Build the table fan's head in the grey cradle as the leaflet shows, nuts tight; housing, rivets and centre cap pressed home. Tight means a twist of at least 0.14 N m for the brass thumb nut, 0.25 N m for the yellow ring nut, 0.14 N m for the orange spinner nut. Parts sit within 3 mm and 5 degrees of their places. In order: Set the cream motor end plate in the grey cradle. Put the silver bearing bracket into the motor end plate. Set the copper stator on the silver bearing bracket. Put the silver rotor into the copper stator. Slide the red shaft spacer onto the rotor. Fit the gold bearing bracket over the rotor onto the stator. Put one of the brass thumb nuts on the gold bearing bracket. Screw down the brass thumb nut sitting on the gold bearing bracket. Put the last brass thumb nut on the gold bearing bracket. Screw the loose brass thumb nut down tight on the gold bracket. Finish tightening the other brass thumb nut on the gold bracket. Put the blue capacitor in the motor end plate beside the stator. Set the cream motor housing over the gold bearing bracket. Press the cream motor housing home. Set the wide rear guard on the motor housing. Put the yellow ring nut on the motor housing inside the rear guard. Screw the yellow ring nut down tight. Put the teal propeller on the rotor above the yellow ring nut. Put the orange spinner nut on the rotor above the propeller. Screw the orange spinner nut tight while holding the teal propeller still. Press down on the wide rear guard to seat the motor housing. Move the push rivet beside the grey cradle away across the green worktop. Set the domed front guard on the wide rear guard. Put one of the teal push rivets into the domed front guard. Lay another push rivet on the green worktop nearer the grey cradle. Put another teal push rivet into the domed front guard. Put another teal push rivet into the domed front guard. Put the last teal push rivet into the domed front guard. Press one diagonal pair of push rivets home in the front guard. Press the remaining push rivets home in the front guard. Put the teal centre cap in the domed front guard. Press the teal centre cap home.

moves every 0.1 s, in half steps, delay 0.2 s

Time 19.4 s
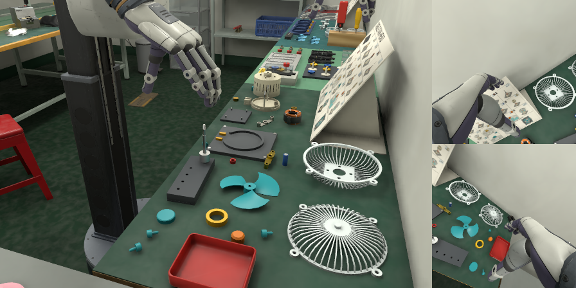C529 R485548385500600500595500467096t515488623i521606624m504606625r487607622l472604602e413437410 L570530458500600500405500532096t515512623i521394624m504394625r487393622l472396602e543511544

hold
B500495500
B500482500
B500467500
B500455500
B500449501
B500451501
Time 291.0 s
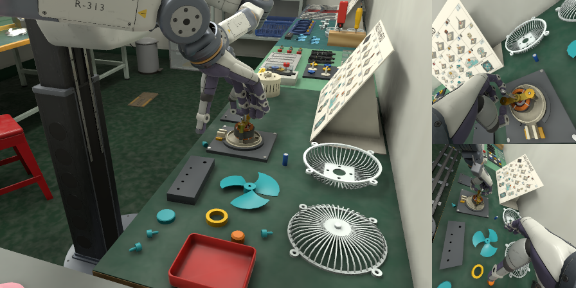C529 R505564394500600500575500566096t515488623i521606624m504606625r487607622l472604602e413499348 L522597466498600502400498506010t513471606i523436608m506456574r490459566l478460559e530538542

Lt501494499i501507499
Lt499495499i501507499
hold
Lt497496499i501504498
Lt497496499i503504498
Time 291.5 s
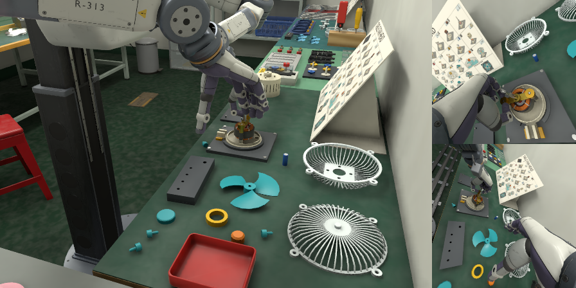C529 R505564394500600500575500566096t515488623i521606624m504606625r487607622l472604602e413499348 L522597466498600502400498506005t519468606i519440607m506456574r490459566l478460559e530538542

Lt496495499
Lt496495498i504505498
Lt496495498
Lt496494498i502506498
Li501506498
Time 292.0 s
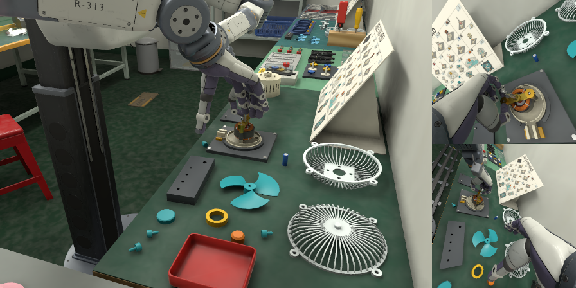C529 R504564394500600500575500566096t515488623i521606624m504606625r487607622l472604602e413499348 L522597465498600502400498506004t514467606i522440608m506456574r490459566l478460559e530538542

Lt497499500i503502500
Lt496502500i503498500
Lt496503500i503496500
Lt499503500i500495500
Lt505503500i496495500
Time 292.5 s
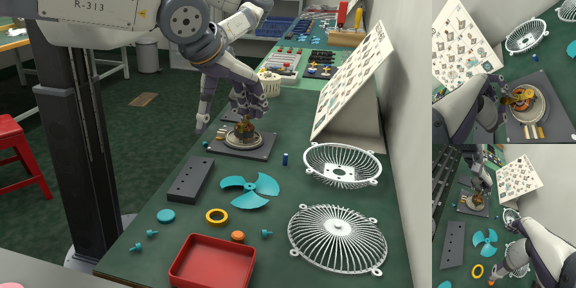C529 R504564394500600500575500566096t515488623i521606624m504606625r487607622l472604602e413499348 L522597465498600502400498506002t509466606i527443608m506456574r490459566l478460559e530538542

Lt510503500i491496500
Lt511502500i490497500
Lt508500500i494500500
Lt504497499i498504499
Lt501495499i500507499
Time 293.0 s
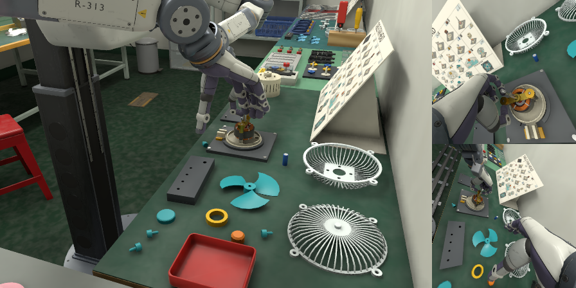C529 R505564394500600500575500566096t515488623i521606624m504606625r487607622l472604602e413499348 L522597465498600502400498506010t515471606i521435608m506456574r490459566l478460559e530538542

Lt500494499i501508499
Lt499496499
Lt498496499i501504498
Lt497496499i502504498
Lt496496499i503504498
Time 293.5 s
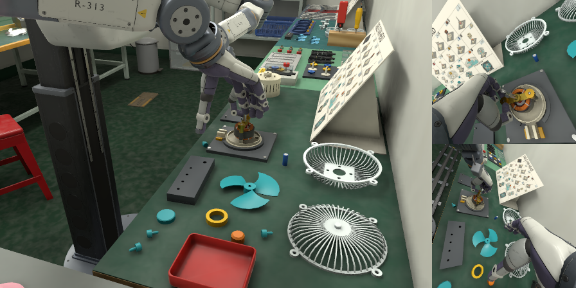C529 R505564394500600500575500566096t515488623i521606624m504606625r487607622l472604602e413499348 L522597465498600502400498506005t519468606i519440608m506456574r490459566l478460559e530538542

Lt496495498i504505498
Lt495495498
Lt496495498i502506498
Lt497494498i501506498
hold
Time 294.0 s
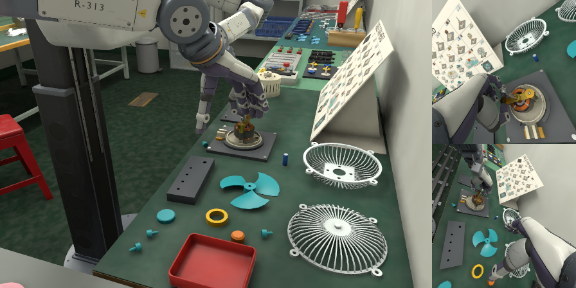C529 R504564394500600500575500566096t515488623i521606624m504606625r487607622l472604602e413499348 L522597465498600502400498506003t514467606i523441608m506456574r490459566l478460559e530538542

Lt497501500i503499500
Lt496502500i504497500
Lt497503500i502496500
Lt502503500i498495500
Lt508503500i493495500
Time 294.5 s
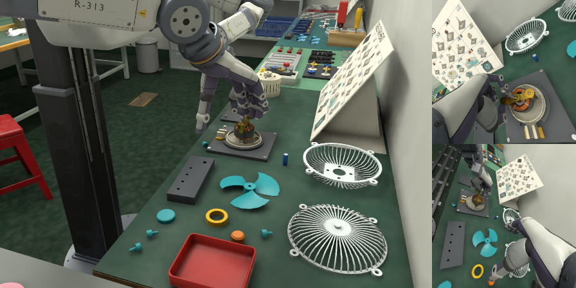C529 R504564394500600500575500566096t515488623i521606624m504606625r487607622l472604602e413499348 L522597465498600502400498506003t508467606i528442608m506456574r490459566l478460559e530538542

Lt511503500i490496500
Lt509501500i492499500
Lt505499499i495503499
Lt502496499i499506499
Lt501494499i501508499
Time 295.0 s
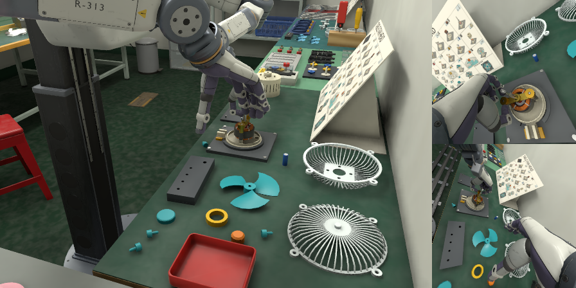C529 R505564394500600500575500566096t515488623i521606624m504606625r487607622l472604602e413499348 L522597465498600502400498506011t517472606i519435608m506456574r490459566l478460559e530538542

Lt499495499
Lt498496499i501504498
Lt497496499i501504498
Lt497496499i503504498
Lt496496499
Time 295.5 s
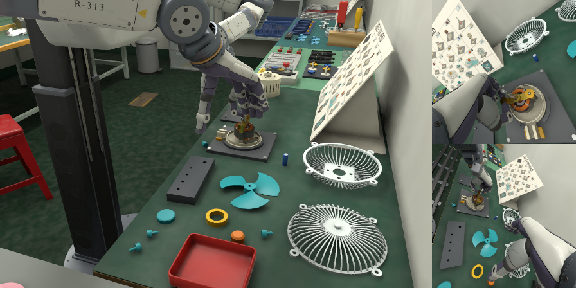C529 R505564394500600500575500566096t515488623i521606624m504606625r487607622l472604602e413499348 L522597465498600502400498506005t518468606i518440608m506456574r490459566l478460559e530538542

Lt496495499i504505498
Lt496495499i503506498
Lt496494499
Li501506498
Lt497500500i503501500
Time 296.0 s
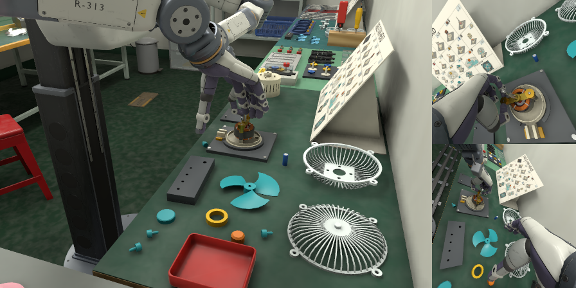C529 R504564394500600500575500566096t515488623i521606624m504606625r487607622l472604602e413499348 L522597465498600502400498506003t513467606i524441608m506456574r490459566l478460559e530538542

Lt496502499i504498499
Li503496500
Lt500503500i499495500
Lt506503500i494495500
Lt510504500i490496500
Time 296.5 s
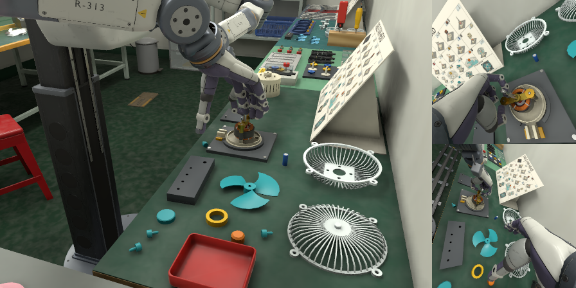C529 R505564394500600500575500566096t515488623i521606624m504606625r487607622l472604602e413499348 L522597466498600502400498506004t507468606i529441607m506456574r490459566l478460559e530538542

Lt511503500i491497500
Lt507500500i495501500
Lt503497499i498505499
Lt500494499i500508499
Lt499494499
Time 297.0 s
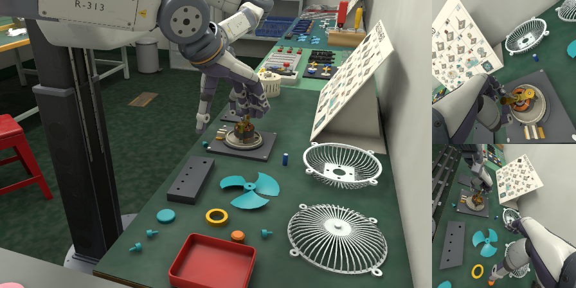C529 R505564394500600500575500566096t515488623i521606624m504606625r487607622l472604602e413499348 L522597465498600502400498506011t518472606i518435608m506456574r490459566l478460559e530538542

Li501505499
Lt498496499
Lt497496499i502504498
Lt496496499i503505498
Lt496496499i504505498
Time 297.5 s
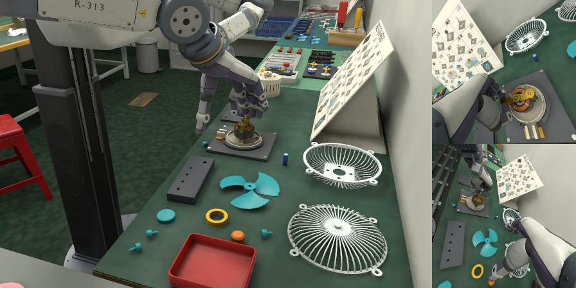C529 R504564394500600500575500566096t515488623i521606624m504606625r487607622l472604602e413499348 L522597465498600502400498506005t518468606i518440608m506456574r490459566l478460559e530538542

Lt496495499i504506498
Lt496495498i503506498
Lt497494498
Lt497499500i502501500
Lt496501500i503499500
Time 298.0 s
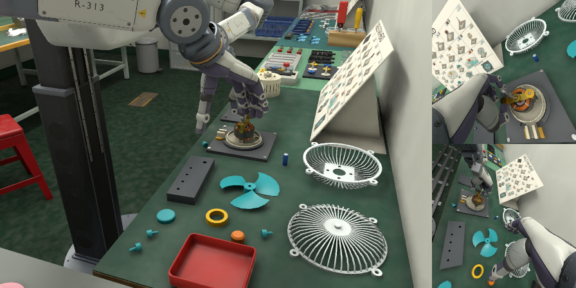C529 R504564394500600500575500566096t515488623i521606624m504606625r487607622l472604602e413499348 L522596465498600502400498506003t512467606i525442608m506456574r490459566l478460559e530538542

Lt496503500i504497500
Lt499503500i502496500
Lt504503500i497495500
Lt509503500i492495500
Lt511503500i489497500
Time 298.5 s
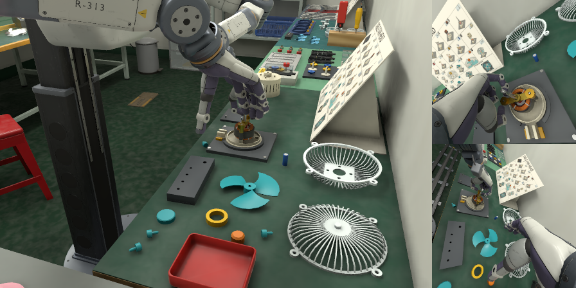C529 R505564394500600500575500566096t515488623i521606624m504606625r487607622l472604602e413499348 L522597466498600502400498506005t507469606i529440608m506456574r490459566l478460559e530538542

Lt508501499i492499499
Lt504498499i496503499
Lt501495499i500507499
Lt500493499i501508499
Lt499495500
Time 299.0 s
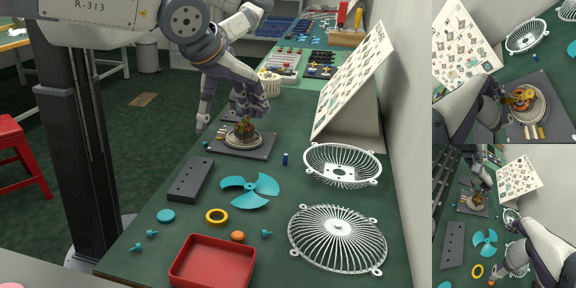C529 R505564394500600500575500566096t515488623i521606624m504606625r487607622l472604602e413499348 L522597466498600502400498506010t519471606i518436607m506456574r490459566l478460559e530538542

Lt498496499
L500502500t497496499i502504498
Lt497496499i503505498
Lt496496499i504505498
Lt496495498i504505498
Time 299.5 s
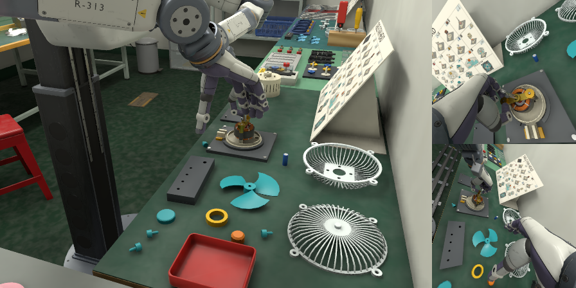C529 R504564394500600500575500566096t515488623i521606624m504606625r487607622l472604602e413499348 L522597465498600502400498506005t517468606i519440608m506456574r490459566l478460559e530538542

Lt496495498i503506498
Lt497494498
Li500506498
Lt496500500i502500500
Lt496502500i504497500
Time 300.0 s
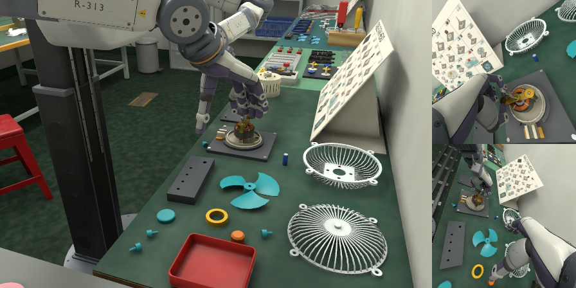C529 R504564394500600500575500566096t515488623i521606624m504606625r487607622l472604602e413499348 L522597465498600502400498506002t511466606i526442608m506456574r490459566l478460559e530538542

Lt497503500i503496500
Lt502504500i499495500
Lt507503500i493495500
Lt511503500i490496500
Lt509501500i491499500
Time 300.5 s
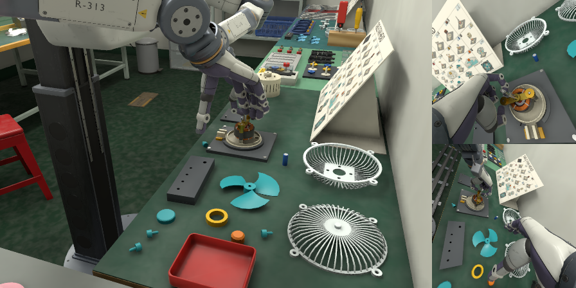C529 R505564394500600500575500566096t515488623i521606624m504606625r487607622l472604602e413499348 L522597466498600502400498506006t507469606i529439608m506456574r490459566l478460559e530538542

Lt506499499i495502499
Lt502496499i499505499
Lt501494499i501507499
Lt499495500i501507499
hold
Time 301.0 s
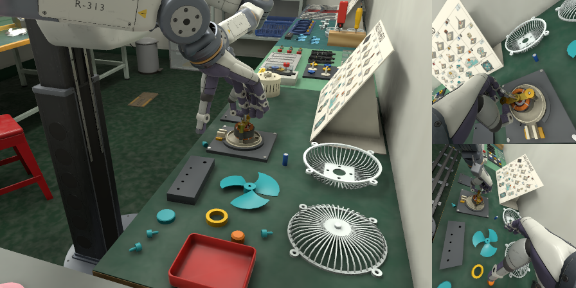C529 R505564394500600500575500566096t515488623i521606624m504606625r487607622l472604602e413499348 L522597465498600502400498506008t519470605i518437607m506456574r490459566l478460559e530538542

Lt498496499i501504498
Lt497496499i502504498
Lt496496498i504505498
Lt496495498i504505498
Lt496495498
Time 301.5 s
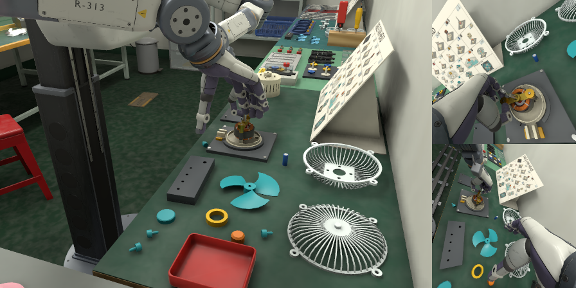C529 R505564394500600500575500566096t515488623i521606624m504606625r487607622l472604602e413499348 L522597465498600502400498506004t517468606i519440608m506456574r490459566l478460559e530538542

Lt496495499i502506498
Lt497494499
Lt496499500i502502500
Lt496502500i503498500
Lt496503500i503497500
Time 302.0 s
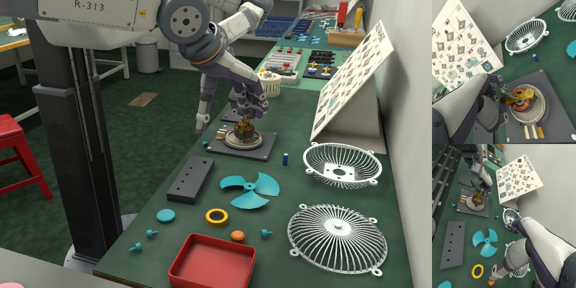C529 R504564394500600500575500566096t515488623i521606624m504606625r487607622l472604602e413499348 L522597465498600502400498506002t511466606i526442608m506456574r490459566l478460559e530538542

Lt500503500i501495500
Lt505503500i496495500
Lt510503500i491495500
Lt511502500i490497500
Lt508500499i494500499
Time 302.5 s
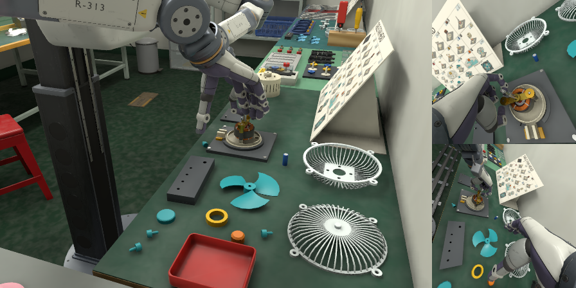C529 R505564394500600500575500566096t515488623i521606624m504606625r487607622l472604602e413499348 L522597466498600502400498506007t508469606i527438608m506456574r490459566l478460559e530538542

Lt504497499i498504499
Lt501495499i500507499
Lt500494499i501508499
Lt498496499
hold
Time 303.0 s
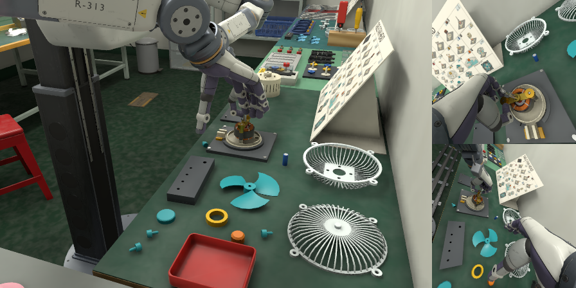C529 R505564394500600500575500566096t515488623i521606624m504606625r487607622l472604602e413499348 L522597465498600502400498506007t519469605i518439607m506456574r490459566l478460559e530538542

Lt497496499i502504498
Lt496496499i503504498
Lt495495499i503505498
Li503505498
Lt496495498i502506498
